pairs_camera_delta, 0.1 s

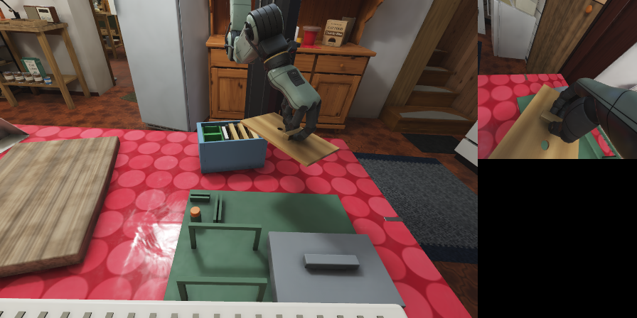R 150 -77 589, -1 76 65, 63 51 -58, 14, tips 20 39 148, 31 72 150, 8 72 149, -14 51 67. Base. Camera 539, 5 -80 -60

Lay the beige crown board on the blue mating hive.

position x=-26 y=-9 z=+25 rotation rx=-1.6 ry=+11.7 rz=+10.3 grip=-14 thumb thumb_x=+3 thumb_y=+28 thumb_z=-11 index index_x=-2 index_y=-14 index_z=-5 middle middle_x=-1 middle_y=-14 middle_z=-6 ring ring_x=+0 ring_y=-1 ring_z=+1 | base forward=+0 left=+0 turn_left=+0.0
